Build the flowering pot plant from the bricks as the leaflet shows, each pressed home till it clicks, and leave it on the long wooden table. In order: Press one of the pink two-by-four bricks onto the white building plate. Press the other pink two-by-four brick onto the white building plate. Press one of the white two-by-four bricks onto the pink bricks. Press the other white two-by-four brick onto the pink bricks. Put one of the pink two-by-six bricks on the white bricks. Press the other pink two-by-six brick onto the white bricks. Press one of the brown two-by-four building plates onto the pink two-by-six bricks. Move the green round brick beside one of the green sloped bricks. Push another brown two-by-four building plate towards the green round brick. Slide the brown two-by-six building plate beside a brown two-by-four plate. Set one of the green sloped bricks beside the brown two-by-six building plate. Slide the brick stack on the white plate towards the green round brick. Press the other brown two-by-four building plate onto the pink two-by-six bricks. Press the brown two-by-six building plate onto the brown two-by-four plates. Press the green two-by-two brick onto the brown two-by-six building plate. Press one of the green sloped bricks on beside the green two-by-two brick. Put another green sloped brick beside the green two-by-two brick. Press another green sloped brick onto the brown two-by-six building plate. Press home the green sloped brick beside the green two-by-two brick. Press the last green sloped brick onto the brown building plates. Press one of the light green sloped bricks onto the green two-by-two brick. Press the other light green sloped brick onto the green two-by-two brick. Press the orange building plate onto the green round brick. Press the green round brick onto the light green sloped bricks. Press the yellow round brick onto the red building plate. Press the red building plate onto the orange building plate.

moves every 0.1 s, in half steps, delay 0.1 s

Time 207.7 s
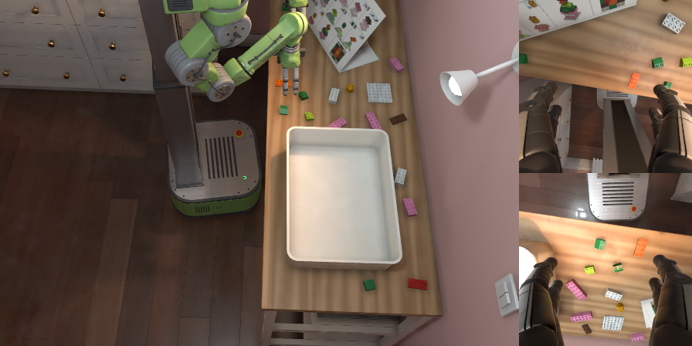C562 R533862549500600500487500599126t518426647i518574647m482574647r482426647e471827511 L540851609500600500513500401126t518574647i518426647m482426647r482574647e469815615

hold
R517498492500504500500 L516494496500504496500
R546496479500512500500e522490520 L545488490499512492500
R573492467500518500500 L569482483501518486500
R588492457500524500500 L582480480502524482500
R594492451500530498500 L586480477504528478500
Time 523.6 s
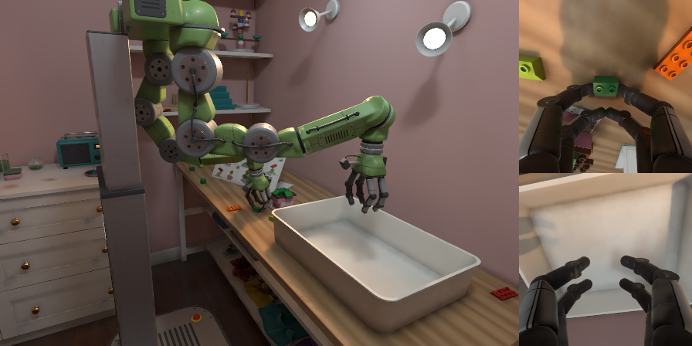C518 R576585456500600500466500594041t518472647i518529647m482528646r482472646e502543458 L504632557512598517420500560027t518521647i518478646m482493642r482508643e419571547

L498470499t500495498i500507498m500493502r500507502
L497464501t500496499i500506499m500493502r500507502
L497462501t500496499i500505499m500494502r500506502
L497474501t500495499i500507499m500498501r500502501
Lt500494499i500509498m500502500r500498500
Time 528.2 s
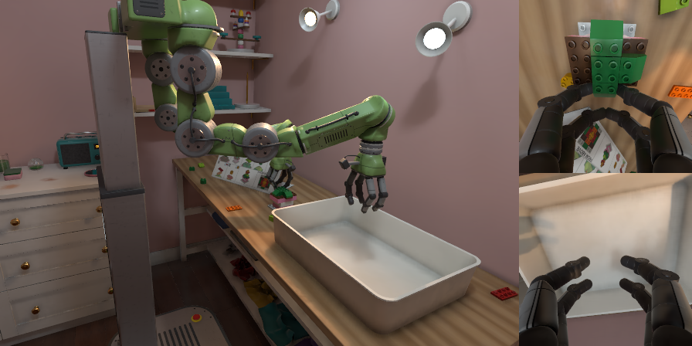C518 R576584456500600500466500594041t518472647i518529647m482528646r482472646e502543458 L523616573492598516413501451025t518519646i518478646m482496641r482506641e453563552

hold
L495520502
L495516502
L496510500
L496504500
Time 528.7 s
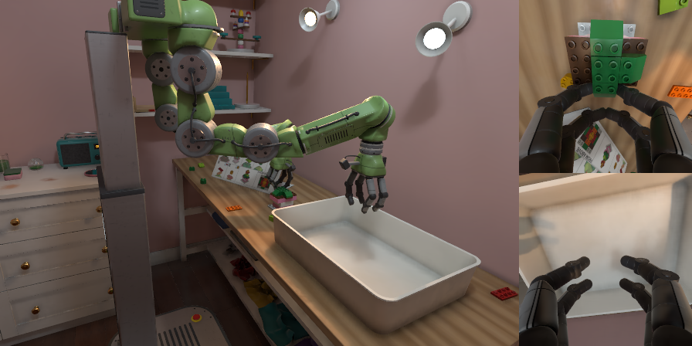C518 R576585456500600500466500594041t518472647i518529647m482528646r482472646e502543458 L523616573491598516413500451025t518519646i518478646m482496641r482506641e453563553

hold
hold
L496504500
hold
Lt500479491i500531486m500516491r500483491
Lt500493498i500511497m500506498r500494498
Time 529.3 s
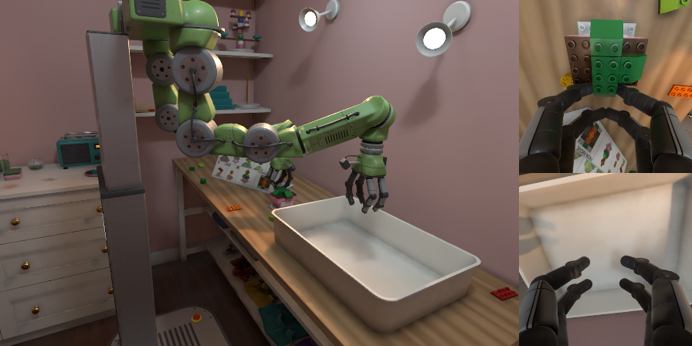C518 R576585456500600500466500594041t518472647i518529647m482528646r482472646e502543458 L523616573491598517413500451026t518520646i518478646m482495642r482507642e453563552

Lt500501500i500500501m500499500r500501500
Lt500501500i500499500
Lt500501500i500498500m500499500r500501500
Lt500502500i500498500m500498500r500502500
Lt500506500i500494500m500492501r500508501
Lt500510500i500491500m500484503r500515503
Lt500510501i500490501m500483504r500516504
Li500491501m500487503r500512503
Lt500499501i500491502m500492502r500507502
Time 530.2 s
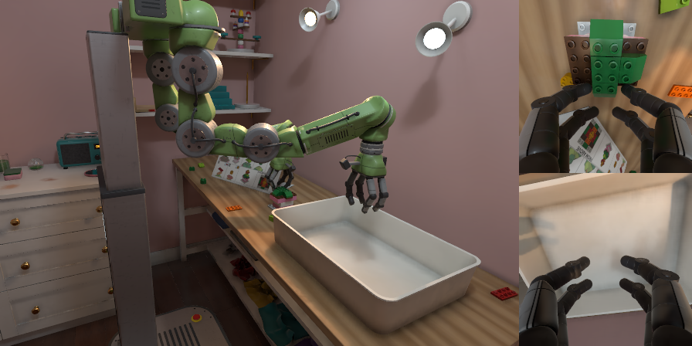C518 R576585456500600500466500594041t518472647i518529647m482528646r482472646e502543458 L523616573491598517413500451042t518530646i518473645m482480644r482521645e453563552

Lt500497500i500492502
L497500501i500500501
Li500503500m500498500r500501500
L497498501i500504500r500501500
Li500504499
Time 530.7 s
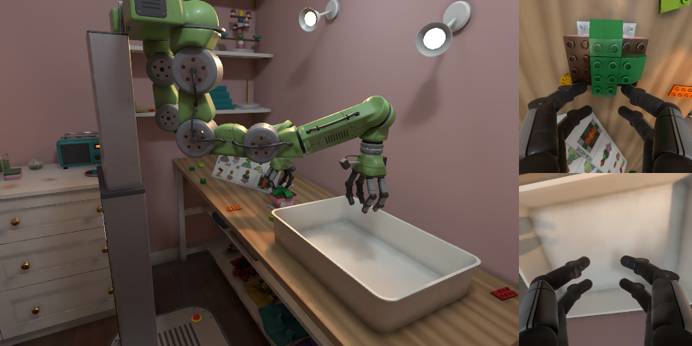C518 R577585456500600500466500594041t518472647i518529647m482528646r482472646e502543458 L523616573491598517413500451046t518528646i518467647m482472646r482527647e453563552

L497496501i500503500
L497486501i500502500
L497474501i500502500
L497468501
L498472499t500498500i500503500m500502500r500497500
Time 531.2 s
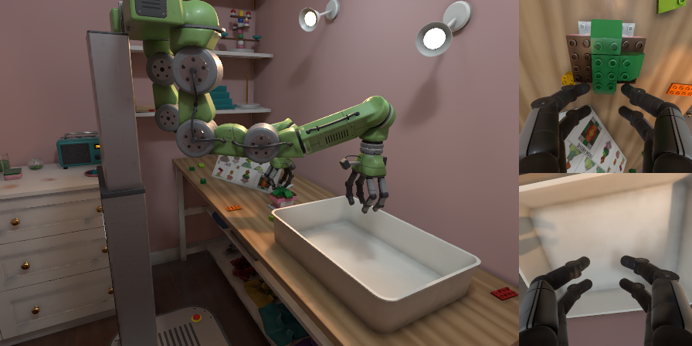C518 R577585456500600500466500594041t518472647i518529647m482528646r482472646e502543458 L523613573491598517413500451042t518528646i518471647m482471646r482528647e453562552

L498482499t500492500i500508500m500508500r500491500
Lt500488500i500512500m500511500r500488500
L497498501t500488500i500512500m500511500r500488500
L499498502501500503500t500489500i500512500m500511500r500489500
Lt500495500i500506500m500504500r500494500
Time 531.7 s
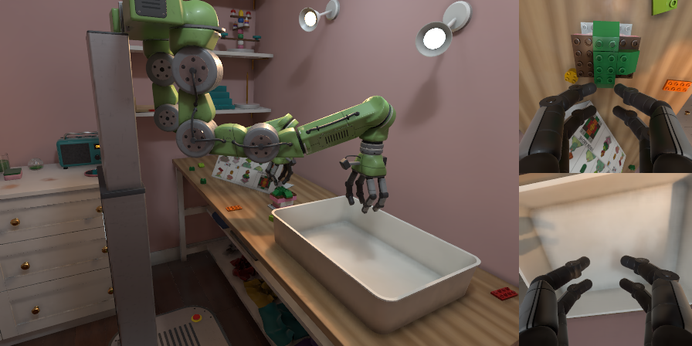C518 R576585456500600500466500594041t518472647i518529647m482528646r482472646e502543458 L523610573491598517413500451019t518517647i518482647m482481646r482517647e453561552

L500500500t500496500i500505500m500505500r500496500
Li500503499m500502500r500497499
Lt500494498i500510496m500509497r500490496
L497498501502500501500t501500500i500501500m500501500r500499500
Lm500501501r500502501
